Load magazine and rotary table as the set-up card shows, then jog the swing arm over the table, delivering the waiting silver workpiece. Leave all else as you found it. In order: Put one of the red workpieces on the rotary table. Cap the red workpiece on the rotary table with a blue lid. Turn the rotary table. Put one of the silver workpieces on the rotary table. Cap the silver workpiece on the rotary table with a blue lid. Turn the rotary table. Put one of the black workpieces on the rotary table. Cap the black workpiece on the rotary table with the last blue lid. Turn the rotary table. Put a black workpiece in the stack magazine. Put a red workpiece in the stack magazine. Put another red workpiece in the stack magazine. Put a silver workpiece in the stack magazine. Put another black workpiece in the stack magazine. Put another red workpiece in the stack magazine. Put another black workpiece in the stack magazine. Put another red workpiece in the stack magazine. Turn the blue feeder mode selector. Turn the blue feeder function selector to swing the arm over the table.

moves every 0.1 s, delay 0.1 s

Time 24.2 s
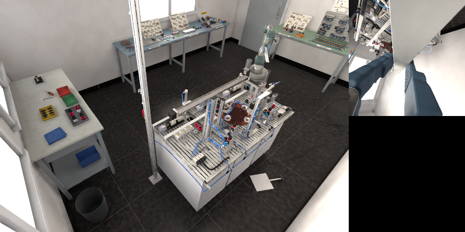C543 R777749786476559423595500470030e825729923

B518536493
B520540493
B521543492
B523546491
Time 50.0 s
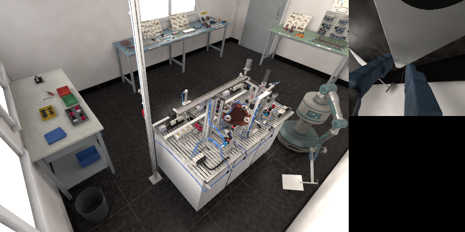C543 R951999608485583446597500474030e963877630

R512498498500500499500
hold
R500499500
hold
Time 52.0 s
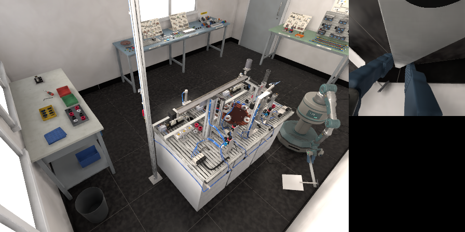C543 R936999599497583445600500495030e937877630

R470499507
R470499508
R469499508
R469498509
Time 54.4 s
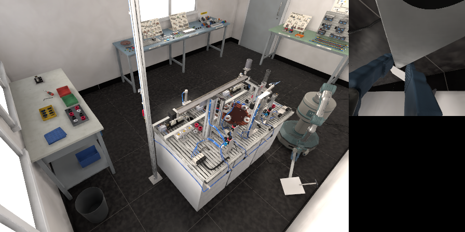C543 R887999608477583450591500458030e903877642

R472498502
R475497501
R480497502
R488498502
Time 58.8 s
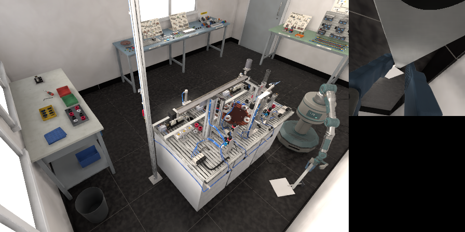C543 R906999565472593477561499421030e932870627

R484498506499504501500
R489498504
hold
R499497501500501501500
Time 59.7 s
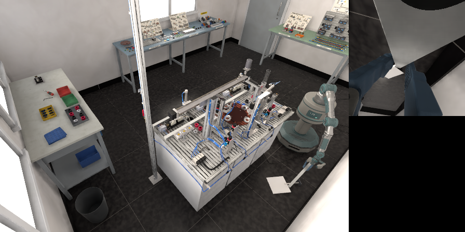C543 R900999567471593478559499419030e929870627

R479498507
R480498506
R481498506
R482498506
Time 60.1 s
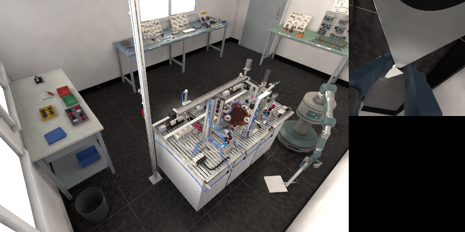C543 R891999570471593478559500419030e923870629

R482498506
R484497505
R492497501499502502500
R500496497
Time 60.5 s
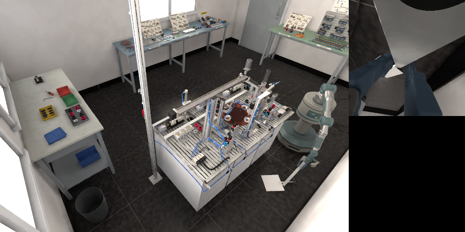C543 R885999571470593478558499418030e919870630

R509496498499501503500
R514495502498500503500
R515496509498499504500
R513497515498498503500
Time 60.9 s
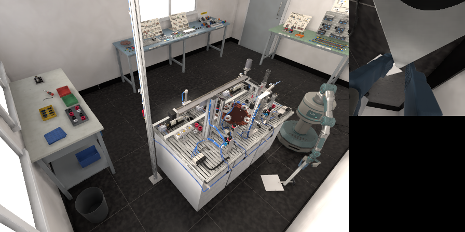C543 R890999572465591476558501419030e923867627

R513496517497497504500
R514495519496497504500
R515496520496496504500
R514496521497495504500
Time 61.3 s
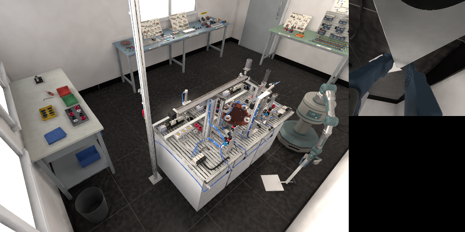C543 R895999579461587469562500422030e926863624

R514496524497493504500
R516495528497491504500
R518495531496490503500
R519496532496490503500
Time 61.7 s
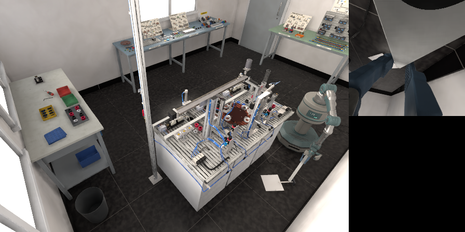C543 R903999591461583459572500431030e928860623

R519497533496490504500
R519500532496490504500
R519504531497489503500
R518510528498489502500
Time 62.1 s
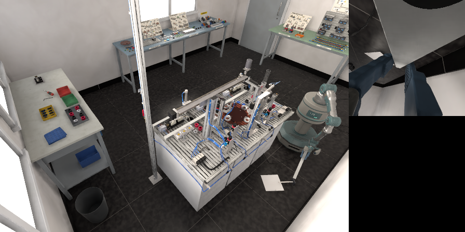C543 R911999605465579449582500443030e931864624

R515515524498490501500
R510519519500492500500
R503520512502493499500
R496519505504495498500
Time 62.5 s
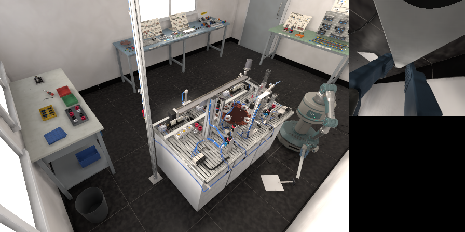C543 R916999613471578445589501454030e930874629

R491518501505498497500
R490516499505499497500
R492511499504498498500
R496505500
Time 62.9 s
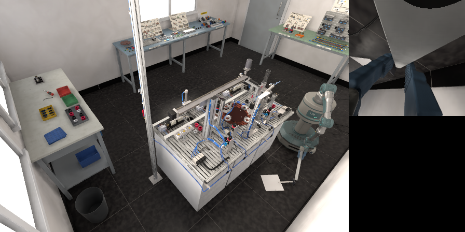C543 R912999613476583450590500457030e923877633

R499500500
hold
hold
R495500497
R489500494
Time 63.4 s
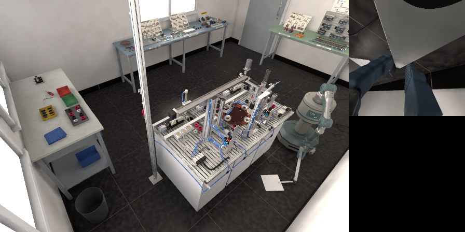C543 R911999612476583450591500458030e922877633

R486500495
R486499497
R486499501
R486499502
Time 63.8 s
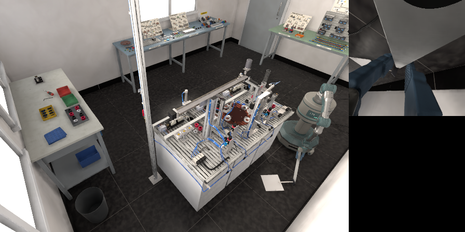C543 R906999611477583450591500458030e916877635

R485499504
R484499505500502501500
R483498505
R482498505500502501500
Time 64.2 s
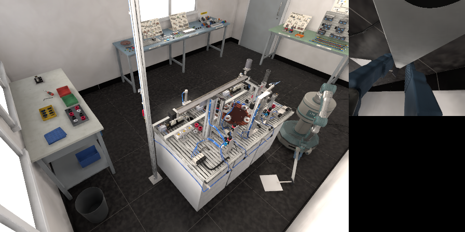C543 R898999613477583450591500458030e909877639

R480499506
R480499508
R479499508
R478499508
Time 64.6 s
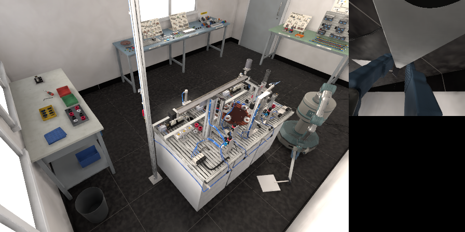C543 R891999615477583450591500458030e901877643

R477499507500502501500
R477499508
R478498508
R479498508
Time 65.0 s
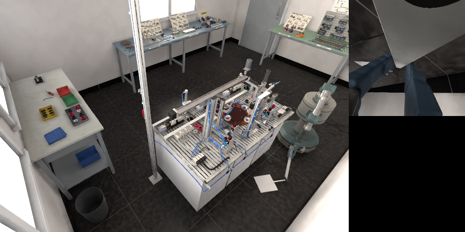C543 R881999618477583450590499457030e893877649

R479499506
R483499505
R491499504
hold
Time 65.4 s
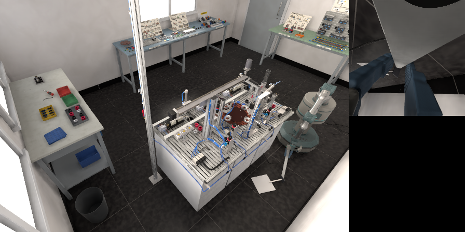C543 R874999621476583450590500457030e889877654

hold
hold
R509493506497500502500
R518487513495500503500
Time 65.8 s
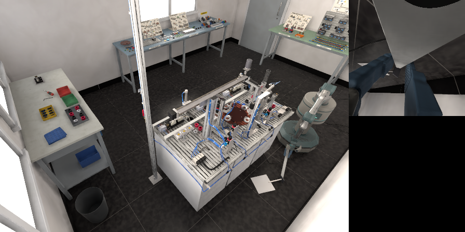C543 R875999622475582449590500457030e889877653

R524483517494501503500
R522479514494502503500
R504468498495504503500
R483456481497507502500
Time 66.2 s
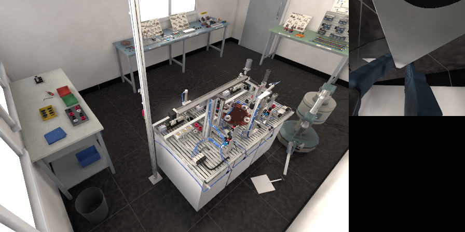C543 R881999626469577443588501453030e889873650

R473448471499509501500
R472443467499509500500
R474439468499509500500
R478437469499508501500
